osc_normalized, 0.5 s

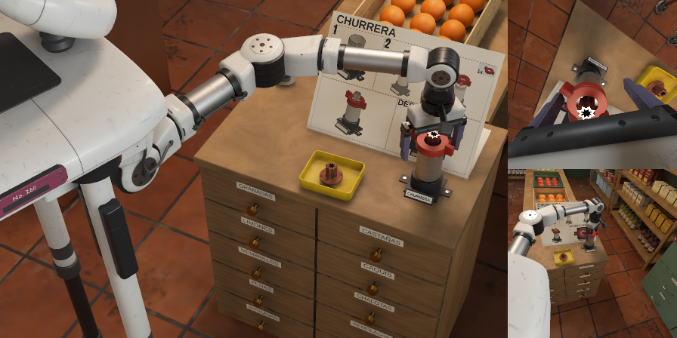R 843 -252 891, 1 0 -100, -91 42 0, 110. Camera -232 -1019 2099, 43 57 -70, 77 -64 -4

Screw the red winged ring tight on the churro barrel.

[-0.444, 0.059, -0.011, 0.000, 0.000, 0.000, -0.99]
